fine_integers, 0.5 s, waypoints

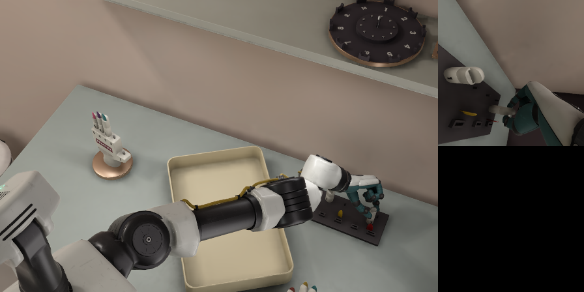R -125 -827 886, -68 2 -73, -3 -100 0, 8, tips 15 30 124, 16 61 126, 7 44 66, -10 41 59, -21 41 53. Base. Camera -495 101 2290, 45 -44 -78, -71 -71 -1
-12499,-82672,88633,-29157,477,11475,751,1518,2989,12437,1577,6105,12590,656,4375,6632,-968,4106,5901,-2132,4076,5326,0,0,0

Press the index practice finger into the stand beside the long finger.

-3043,-81303,94523,-27124,-986,16656,0,1620,3740,12238,1677,5356,12341,648,4369,6611,-980,4128,5893,-2090,4078,5317,12,2,1
